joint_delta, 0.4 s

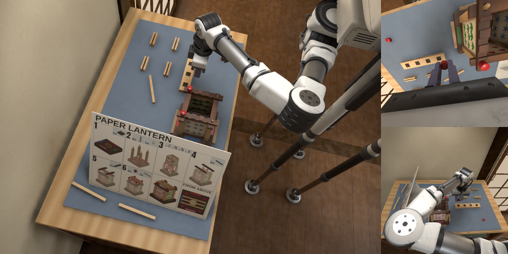R joints -81 104 88 128 -102 -83 -46, 601 102 985, 1 0 -100, 1 100 0, 17. Torso joints 674. Base. Camera 575 753 1852, 1 -44 -90, -97 -21 10

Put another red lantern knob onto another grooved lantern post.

R322507431554453465613483 T499
